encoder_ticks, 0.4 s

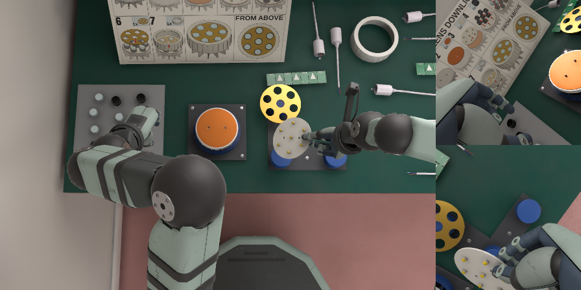R joints 118 34 67 118 58 -14 101, 442 -63 137, 21 76 -61, -16 -59 -79, 0, tips 13 35 104, 20 45 105, 5 46 104, -9 36 48. L joints 141 -12 -46 126 -59 5 -26, 450 269 163, -3 -6 -100, -97 25 2, 19, tips 13 -17 104, 13 -62 105, 6 -37 62, -8 -34 56. Torso joints 661. Base. Camera 202 140 1106, 23 -1 -97, -1 -100 1
3388,2433,2808,3386,2703,1887,3198,0,13,35,104,20,45,105,5,46,104,-9,36,48,3649,1912,1519,3483,1371,2110,1753,19,13,-17,104,13,-62,105,6,-37,62,-8,-34,56,661,0,0,2048

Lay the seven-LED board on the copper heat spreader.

3354,2237,2828,3210,2680,1840,3165,0,14,46,100,19,40,103,5,42,102,-9,36,47,3648,1913,1519,3484,1371,2111,1752,19,13,-17,104,13,-62,105,6,-37,63,-8,-33,55,662,0,0,2048
